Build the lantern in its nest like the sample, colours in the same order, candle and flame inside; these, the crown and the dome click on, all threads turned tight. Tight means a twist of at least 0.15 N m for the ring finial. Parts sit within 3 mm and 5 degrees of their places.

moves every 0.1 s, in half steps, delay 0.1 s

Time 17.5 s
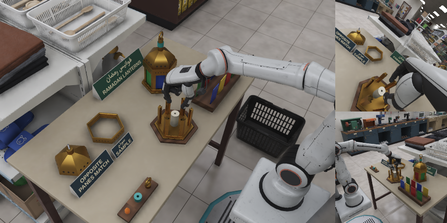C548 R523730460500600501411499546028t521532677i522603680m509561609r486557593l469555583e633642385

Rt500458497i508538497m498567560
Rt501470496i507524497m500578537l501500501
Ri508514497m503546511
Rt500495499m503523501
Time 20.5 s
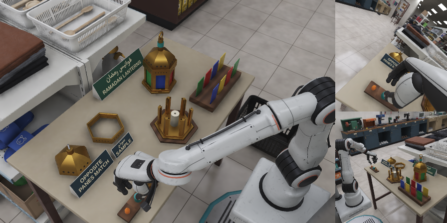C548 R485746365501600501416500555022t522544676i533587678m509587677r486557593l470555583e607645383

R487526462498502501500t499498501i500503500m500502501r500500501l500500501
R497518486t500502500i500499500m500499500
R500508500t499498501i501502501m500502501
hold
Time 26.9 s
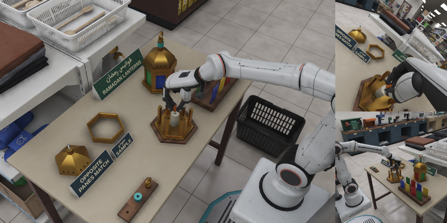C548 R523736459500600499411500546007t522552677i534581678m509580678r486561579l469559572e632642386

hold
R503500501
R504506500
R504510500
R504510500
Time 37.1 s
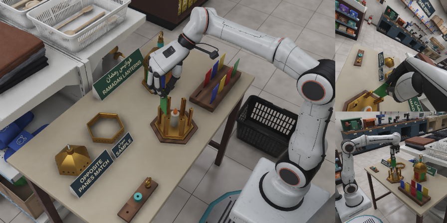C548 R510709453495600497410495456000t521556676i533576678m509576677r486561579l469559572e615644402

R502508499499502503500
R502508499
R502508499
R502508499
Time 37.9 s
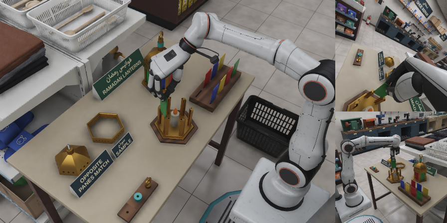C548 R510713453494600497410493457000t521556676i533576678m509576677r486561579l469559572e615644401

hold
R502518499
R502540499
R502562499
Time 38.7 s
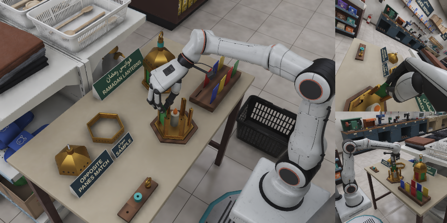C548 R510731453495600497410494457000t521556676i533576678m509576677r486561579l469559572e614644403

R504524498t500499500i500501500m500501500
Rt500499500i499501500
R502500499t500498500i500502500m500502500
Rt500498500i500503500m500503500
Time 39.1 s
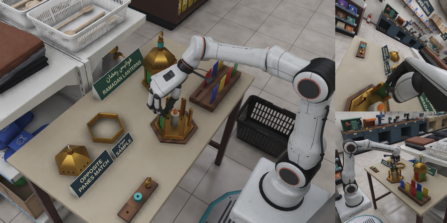C548 R510736453494600497410493457002t521554676i533577678m509578677r486561579l469559572e613644404

Rt500496500i500506500m500505500r500499502l500499502
Ri500506500m500505500
Rr500497509l500499506
R502488499t501498500r500498506l502496506
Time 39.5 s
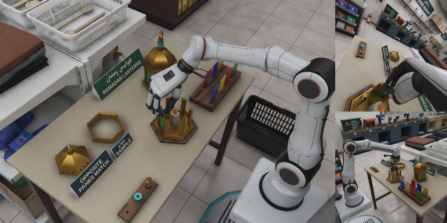C548 R510736453494600497410493457012t521550676i534584678m509584677r486559583l468558575e613644404

R502470499l501498508
R506446504500506500500r500498505l501499506
R512424508499520498500
R529416518501530497500r500500503l501500502
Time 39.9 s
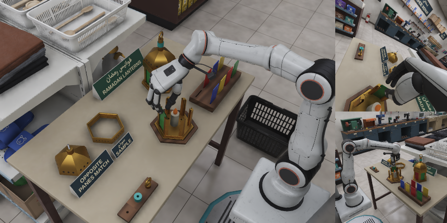C548 R511725454495600497407494463014t522549676i534584678m509584678r486556591l469555583e616643401

R549426530501534497500r500501502
R566444544499536498500r500501502
R576468553499534498500
R584488558501534497500r500500501
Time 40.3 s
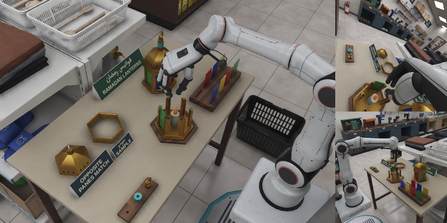C548 R522713461495600498401495486014t522549676i534584678m509584678r486557593l470555584e623642395

R584502558500536496500r500500501
R584512558500536496500
R584522558502536495500
R584530558502536495500
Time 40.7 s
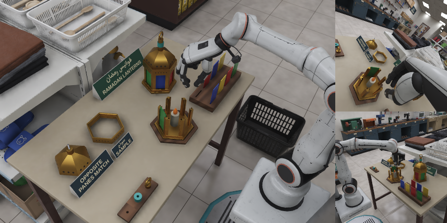C548 R543715475496600499401496516014t522549676i534584678m509584678r486557594l470555584e629642386

R582536557502534495500
R579542556502534495500
R576546553502534495500
R566548546500532496500
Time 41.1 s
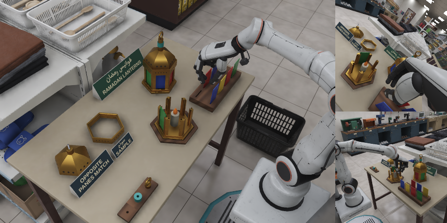C548 R558722486498600499408498538014t522549676i534584678m509584678r486557594l470555584e630642384

R551548535500528496500
R533540523503518497500
R515528511503508497500
R505518502503504497500
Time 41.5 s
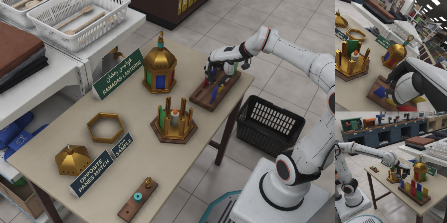C548 R568732493499600499416500554014t522549676i534584678m509584678r486557594l470555584e629642384

hold
hold
hold
hold
hold
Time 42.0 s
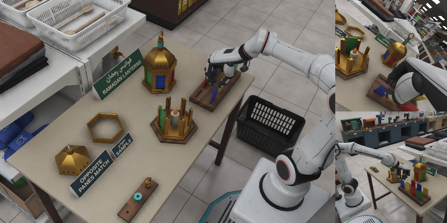C548 R568733493500600500417500555014t522549676i534584678m509584678r486557594l470555584e629642384

R500516500
R500532500t500502500i500497500m500498500
R502534499t500504500i500495500m500496500
R502522499i500494500m500496501
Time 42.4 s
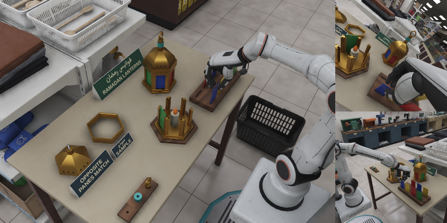C548 R568738493500600500416500555010t522551676i534582678m509582678r486557594l470555584e628642386

Rt500504500i500494499m500495500
Rt500503500i500494500m500495500
R500498500t500503500i500495500m500494500
Rt500499500i500499500m500499500
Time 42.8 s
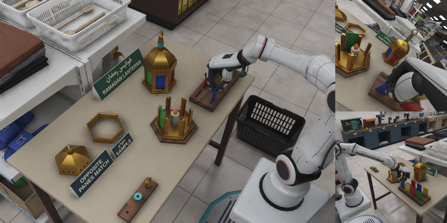C548 R568739493500600500416500555001t522554677i534575679m509576678r486557594l470555584e628642386

Rt500504499i499499499m500500499r500500499
Rt500508497i499498498m499499498r500500496l501501497
Rt501510497i499497498m499497498l501501496
Ri499496498r500500496
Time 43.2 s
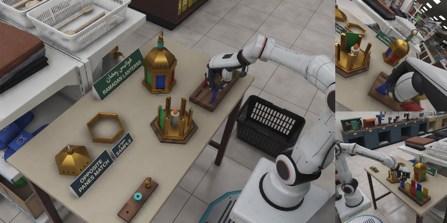C548 R568739493500600500416500555000t522555676i534576678m509576677r486557590l470556581e628642386

R500496500i499495499m500495498r500500496l501501496
R500480500r500500496
R499458498500502500500m500496498r500501496l500501497
R498428494500512500500r500501496l500501497
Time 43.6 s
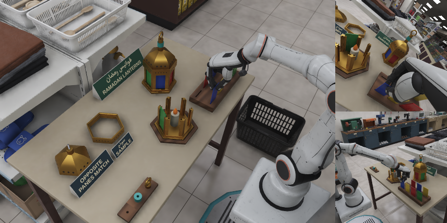C548 R568736493500600500417500555000t522555676i534575678m509576677r486557586l470557578e628642385

R492408490500524500500
R478400477501532502500r499501496l500501497
R466406464501534502500
R457420453502534499500
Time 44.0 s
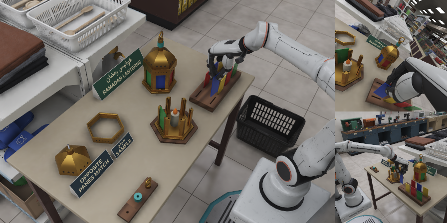C548 R563715488499600501431499572000t522555676i534575678m509576677r486558581l469559574e634644374

R450434447502534499500r500502498l500501498
R442446442501534502500
R438456439501534502500
R436466433500532500500m500497499r499502499
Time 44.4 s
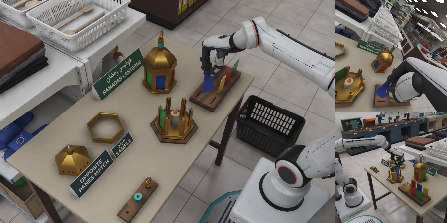C548 R552703476499600502452498588000t522555676i534575678m509576677r486560579l469560572e643645373

R433470430500534500500
R430482429501534502500
R427492426501536502500
R426504424498536501500
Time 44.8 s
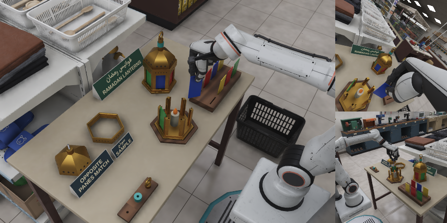C548 R537698460499600505477495597000t522555676i534575678m509576678r485561579l469560572e644644382

R425516423497536499500
R439532434497532499500
R455544454497526499500
R477544475496518500500
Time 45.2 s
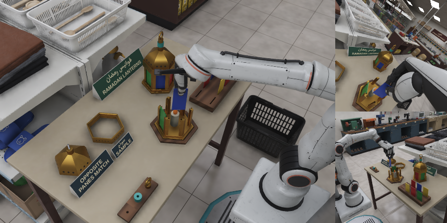C548 R524702447500600506499494600000t522555676i534575678m509576678r485561579l469560572e633642389

R493534492496508500500
R502520499498502501500
R503508501
hold
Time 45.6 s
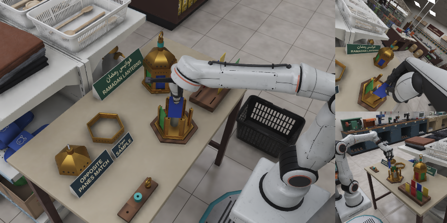C548 R522708445500600505505495600000t522555676i534575678m509576678r485561579l469560572e628642390

hold
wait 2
R503500501500502500500
R502504499502504499500
R502506499502504499500
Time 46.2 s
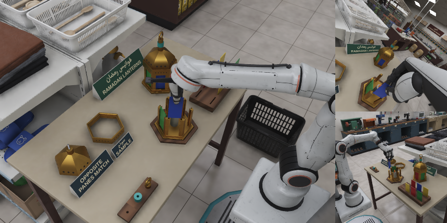C548 R522708445500600505506495600000t522555676i534575678m509576678r485561579l469560572e627642390

R502508499503506497500
R503508501
R503508501
R504508500
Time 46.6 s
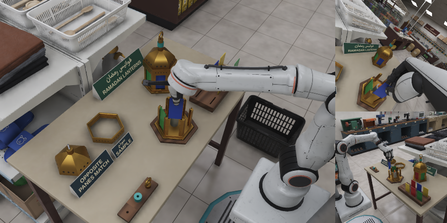C548 R522710445502600507509493599000t522555676i534575678m509576678r485561579l469560572e625642390

R502508499
R500508500
R501508502
R503506501
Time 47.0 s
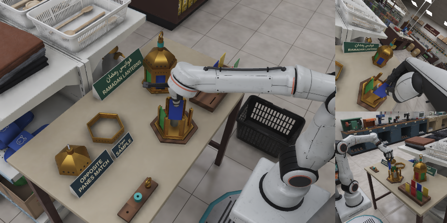C548 R522712445502600507509493599000t522555676i534575678m509576678r485561579l469560572e625642390

hold
hold
hold
R502518499
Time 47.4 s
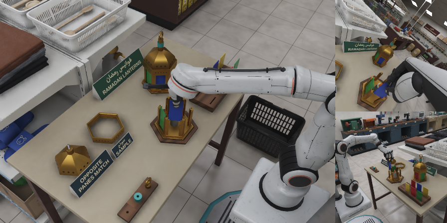C548 R522713445502600507509493599000t522555676i534575678m509576678r485561579l469560572e625642390

R502540499
R501562502
R501572502
R502574499
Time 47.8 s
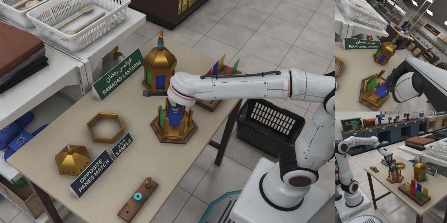C548 R522725445502600507509493599000t522555676i534575678m509576678r485561579l469560572e623642391

R502564499t500506499m499497499
R502542499t500502500i500499500m500499500
R502522499t500499500i500501500m500501500
R502508499i500501500m500501500
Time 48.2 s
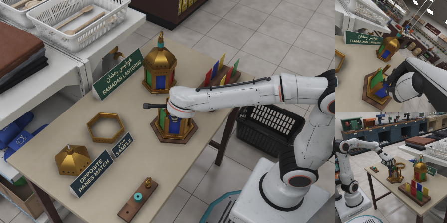C548 R522735445502600507509493599000t521555677i534576679m509577678r485561579l469560572e621642391

Rt500498499i500502499m500502499
Rt500497500i500502500m500502500
Rt500495500i500507500m500506500r500499502l500499502
Ri500507500l501496504
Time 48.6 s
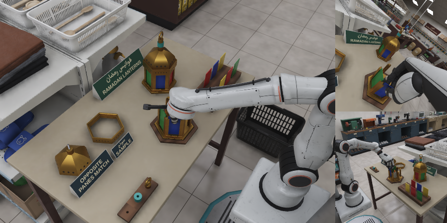C548 R522736445502600507509493599005t521552676i534578678m509579678r485561579l469560572e621642391

Ri500505500r500497509l501498506
R501488502r500498506l501498508
R501470502r501496506
R506452508500494500500r501498505l501499506
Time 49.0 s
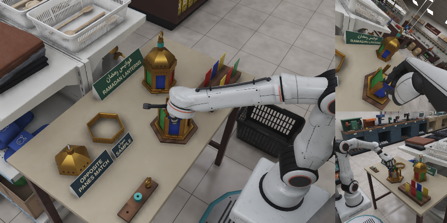C548 R522733445502600507509493599014t521549676i534584678m509584678r486557588l469556581e621642391

R514438518498484501500r500499504l501500502
R524436538498476501500l501500502
R536444561498470501500r500501502
R545458579497468499500r500501502
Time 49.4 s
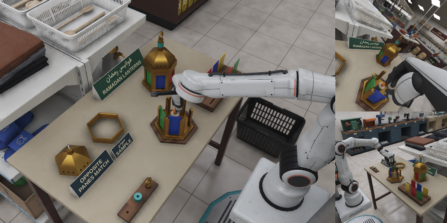C548 R527721453501600505492495600014t521549676i534584678m509584678r486556592l470556584e632642388

R550470585500468500500r500501502
R550482590500466500500
R550492590500466500500t500500501
R551498592500468500500
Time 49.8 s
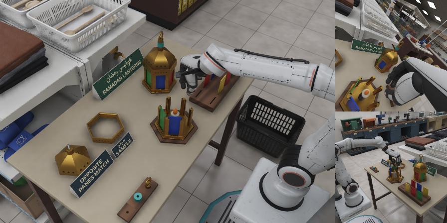C548 R535716469501600503470497595014t521549676i534584678m509584678r486557594l470556584e638643384

R552502589500470500500
R551508587501470502500
R547512582501472502500
R544514581500472500500
